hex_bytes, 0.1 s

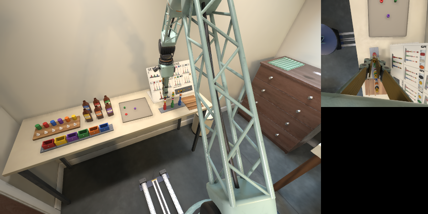R 34 629 861, 0 100 0, -19 0 98, 13. Camera 803, 0 67 74, 100 0 0

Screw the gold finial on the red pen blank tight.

7F87FF8007F88009F4F4C
